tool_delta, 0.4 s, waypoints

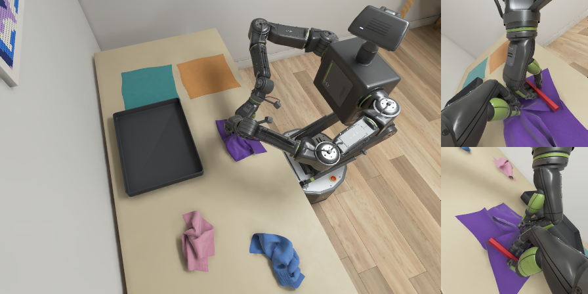R 125 1040 748, 0 100 -2, -76 -2 -65, 10, tips 15 33 124, 21 59 125, 4 57 125, -13 55 122, -27 55 109. L 81 1008 696, -1 100 3, 37 4 -93, 0, tips 14 -42 126, 21 -54 126, 4 -51 127, -13 -47 122, -27 -49 109. Base. Camera 1835, 0 85 52, 100 0 0

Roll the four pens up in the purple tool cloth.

R496493503501500500490t500509497i500494498m500497499r501498499l500500500 L494500494500500500500t501487496i499507498m500506497r500500500l500500500 B500500500
